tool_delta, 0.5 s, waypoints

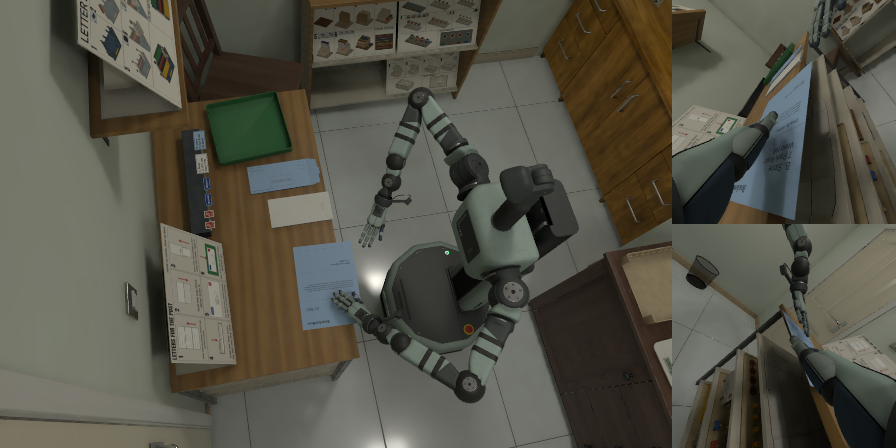R 262 1777 688, -10 97 -23, -40 -26 -88, 25, tips 46 87 63, 22 119 83, 4 129 86, -14 121 82. L 185 1780 391, -16 98 14, 71 21 -67, 25, tips 46 -87 62, 22 -121 81, 4 -129 86, -14 -121 84. Base. Camera 2589, 6 93 37, 100 -7 0

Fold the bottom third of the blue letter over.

R504498503501500499501i501502496m500500500r500500500 L504498501501501500499t500500500i500499499m500500500r500498497 B500500500
